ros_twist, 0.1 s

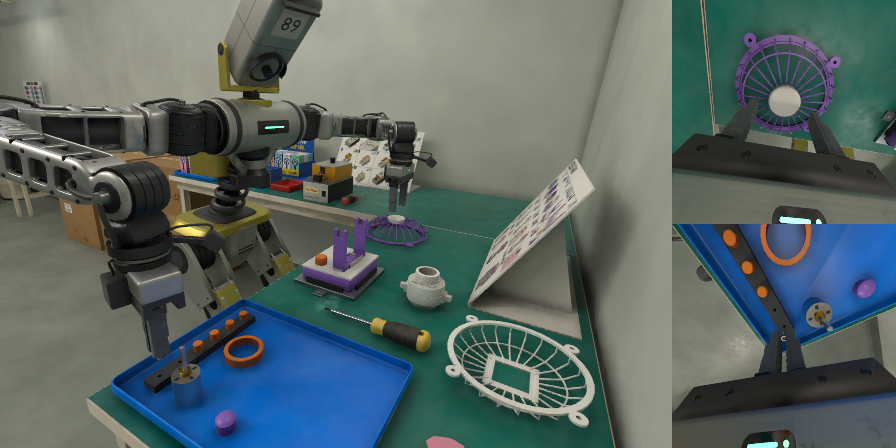R 302 -479 67, 0 0 -100, 97 -26 0, 8. L 357 265 98, 0 0 -100, -1 -100 0, 70. Base. Camera 690 -695 375, -47 82 -33, 86 50 3

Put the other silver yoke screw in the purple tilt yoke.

right_twist: {linear: {x: 0.034, y: 0.177, z: 0.099}, angular: {x: 0.00, y: 0.00, z: 0.00}}
right_gripper: {position: 0.000}
left_twist: {linear: {x: 0.000, y: 0.000, z: 0.000}, angular: {x: 0.00, y: 0.00, z: 0.00}}
left_gripper: {position: 0.070}
cmd_vel: {linear: {x: 0.000, y: 0.000}, angular: {z: 0.00}}
